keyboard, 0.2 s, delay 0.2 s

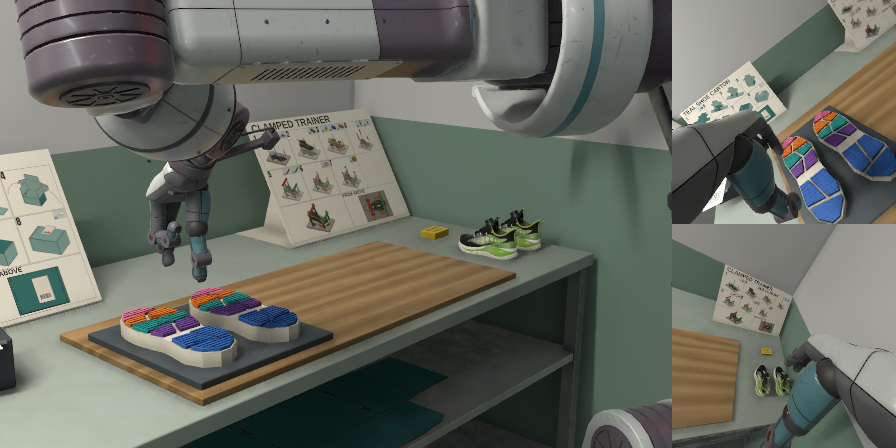R 389 206 1727, 0 100 0, -31 0 95, 119, tips 21 -14 152, 30 130 154, 6 130 155. L -221 371 1261, 0 100 -1, 64 -1 -77, 45, tips 22 -12 152, 22 -100 152, 9 -55 93. Base. Camera 539, 0 24 97, 100 0 0

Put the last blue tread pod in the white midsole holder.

L> a24 r3 s13 e2 thumb 0 -2 0
